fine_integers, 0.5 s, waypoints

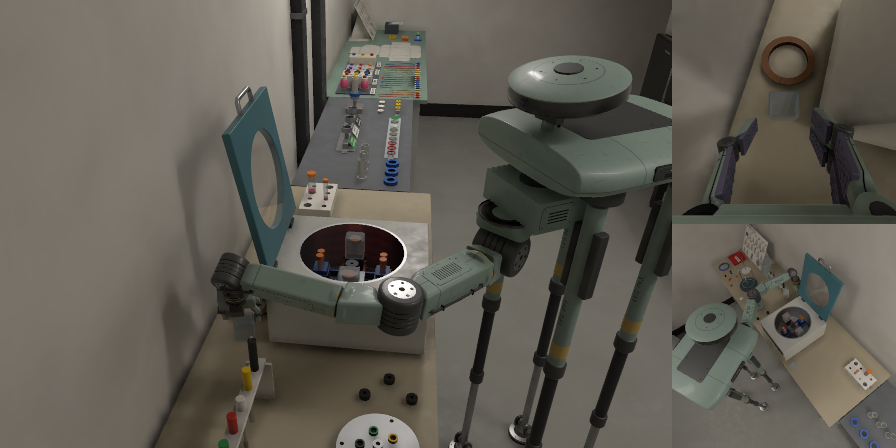R 840 -186 116, -12 -49 -87, -97 24 0, 67. Base. Camera 1007 921 1036, -31 -80 -52, -93 36 0
84003,-18616,11623,16560,-21255,4450,6714,0,0,0

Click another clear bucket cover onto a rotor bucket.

83183,-21889,5665,16553,-21260,4441,6716,-2,-2,-1
